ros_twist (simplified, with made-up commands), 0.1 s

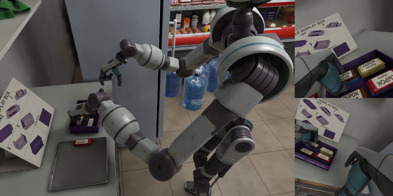R 671 -175 139, -2 10 -99, 100 8 -1, 56, tips 22 6 153, 21 110 155, 9 54 93. L 792 76 44, 16 -14 -98, -97 -18 -14, 14, tips 21 -35 153, 23 -85 155, 9 -54 84. Base. Camera 276 881 948, 12 -75 -65, -99 -15 -1

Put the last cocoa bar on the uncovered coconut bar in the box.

right_twist: {linear: {x: 0.000, y: 0.000, z: 0.000}, angular: {x: 0.00, y: 0.00, z: 0.00}}
right_gripper: {position: 0.056}
right_thumb: {thumb_x: 0.000, thumb_y: 0.000, thumb_z: 0.000}
right_index: {index_x: 0.000, index_y: 0.000, index_z: 0.000}
right_middle: {middle_x: 0.000, middle_y: 0.000, middle_z: 0.000}
left_twist: {linear: {x: -0.015, y: 0.001, z: 0.101}, angular: {x: 0.00, y: 0.00, z: 0.04}}
left_gripper: {position: 0.017}
left_thumb: {thumb_x: 0.000, thumb_y: 0.012, thumb_z: 0.000}
left_index: {index_x: -0.005, index_y: -0.023, index_z: 0.001}
left_middle: {middle_x: 0.000, middle_y: 0.000, middle_z: 0.000}
cmd_vel: {linear: {x: 0.000, y: 0.000}, angular: {z: 0.00}}
